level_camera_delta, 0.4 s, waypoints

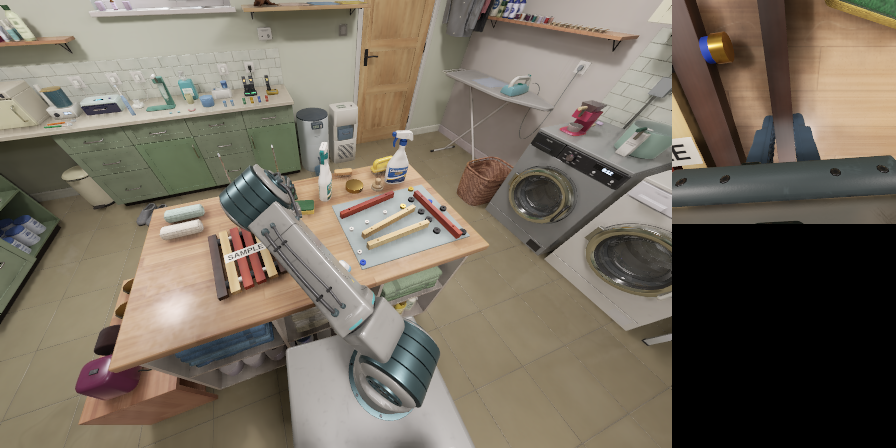R -188 695 588, -1 100 -1, 91 1 41, 19. Base. Head -14 48. Camera 725, 0 74 67, 100 0 0

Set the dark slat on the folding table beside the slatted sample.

R501502500500500500490 B500500500
